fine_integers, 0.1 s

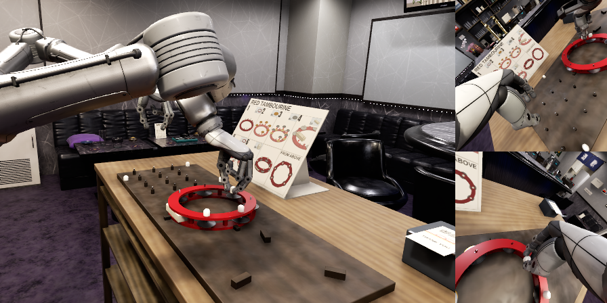R 660 -99 94, -1 0 -100, 70 -71 -1, 6, tips 16 33 135, 26 57 136, 7 55 135, -11 45 62. L 560 277 192, 0 0 -100, -94 35 0, 36, tips 14 -25 134, 26 -77 136, 7 -76 135, -11 -43 71. Camera 283 -794 376, 44 87 -24, 89 -45 3
65981,-9880,9404,-29044,-11938,213,635,1567,3323,13453,2573,5678,13565,705,5478,13547,-1067,4544,6229,55999,27665,19227,-17946,25723,25,3558,1436,-2486,13386,2617,-7691,13569,709,-7636,13523,-1085,-4345,7129

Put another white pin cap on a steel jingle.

70420,-9358,8902,-29054,-11980,-33,0,1610,4069,13243,2438,5231,13331,637,5153,13372,-1062,4467,6285,55982,27668,19231,-17945,25731,26,3599,1404,-2400,13389,2615,-7696,13567,707,-7641,13520,-1083,-4345,7139
